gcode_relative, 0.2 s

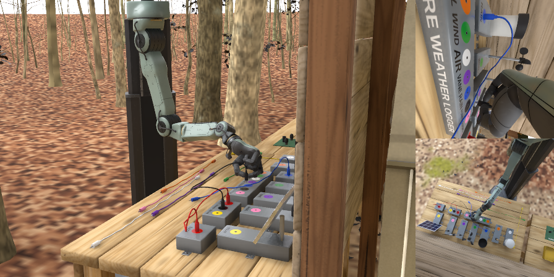R 655 319 91, 77 -34 -54, 42 91 3, 1, tips 22 41 129, 25 67 131, 8 54 76, -13 52 67. Base. Camera 2248 -109 625, -96 17 -23, 18 98 -2

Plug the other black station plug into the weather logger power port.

G91 G1 X7.9 Y-5.9 Z-0.3 A0.0 B0.0 C0.0 S0.0
M100 (thumb) -0.1 -5.0 2.3
M100 (index) -0.9 5.0 2.9
